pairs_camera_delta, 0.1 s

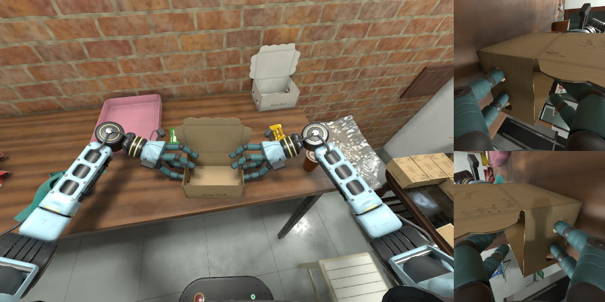R 40 46 571, -89 37 27, 44 51 74, 62, tips 19 -38 131, 19 41 130, -19 39 131, -19 -38 131. L -115 46 570, 89 37 27, 44 -51 -74, 63, tips 19 38 131, 19 -42 130, -19 -39 131, -19 38 131. Base. Head -2 52. Camera 547, 0 -62 -78

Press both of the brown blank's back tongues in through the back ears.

R: position x=-8 y=+2 z=+1 rotation rx=-0.2 ry=-1.1 rz=+0.2 grip=-3 thumb thumb_x=+0 thumb_y=+0 thumb_z=+0 index index_x=+0 index_y=-3 index_z=+1 middle middle_x=+0 middle_y=-1 middle_z=+0 ring ring_x=+0 ring_y=+0 ring_z=+0 | L: position x=+8 y=+1 z=+2 rotation rx=-0.1 ry=+0.9 rz=-0.4 grip=-5 thumb thumb_x=+0 thumb_y=+0 thumb_z=+0 index index_x=+0 index_y=+4 index_z=+1 middle middle_x=+0 middle_y=+1 middle_z=+0 ring ring_x=+0 ring_y=+0 ring_z=+0 | base forward=+0 left=+0 turn_left=+0.0
